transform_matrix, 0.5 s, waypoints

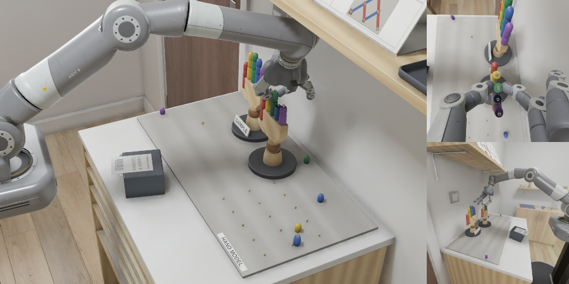R 783 6 252, 9 50 -86, 100 -6 7, 11, tips 0 -18 175, 30 103 174, 0 16 177, -30 95 176. Base. Camera 100 -1262 1127, 30 75 -59, 93 -37 0
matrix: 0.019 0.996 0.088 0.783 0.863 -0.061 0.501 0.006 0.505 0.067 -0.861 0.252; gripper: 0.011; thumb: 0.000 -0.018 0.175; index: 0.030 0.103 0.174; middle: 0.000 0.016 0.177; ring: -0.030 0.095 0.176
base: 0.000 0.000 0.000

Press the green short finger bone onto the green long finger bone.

matrix: 0.017 0.996 0.084 0.783 0.863 -0.057 0.503 0.006 0.506 0.064 -0.860 0.238; gripper: 0.000; thumb: 0.000 0.008 0.162; index: 0.030 0.108 0.170; middle: 0.000 -0.023 0.154
base: 0.001 0.000 0.000
